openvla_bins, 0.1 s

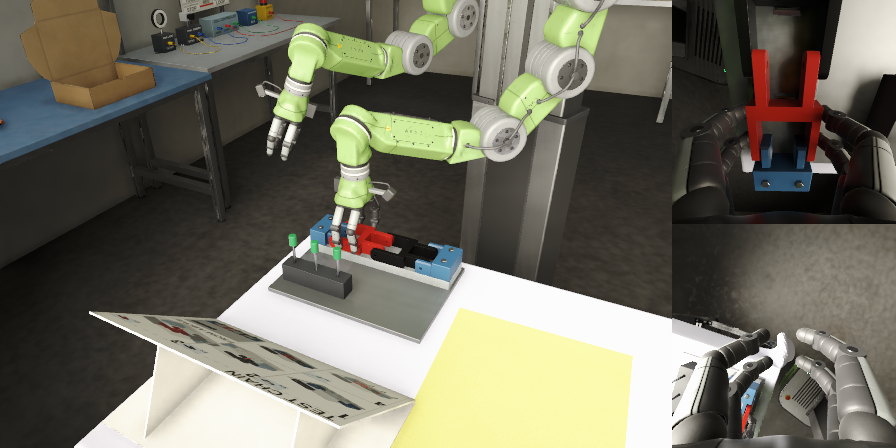R -131 -179 1281, -30 78 54, 18 -51 84, 28, tips 18 -23 147, 18 22 147, -18 22 147, -18 -22 146. L 46 26 1201, 4 85 52, -50 47 -73, 72, tips 18 44 147, 18 -44 147, -18 -44 147, -18 44 147. Base. Camera 701, -4 -85 -52

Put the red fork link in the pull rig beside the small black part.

128 128 128 128 128 128 58 128 128 128 128 128 128 128 128 128 128 128 128 128 128 128 128 128 128 116 128 128 128 128 128 128 128 128 128 128 128 128 128 128 128
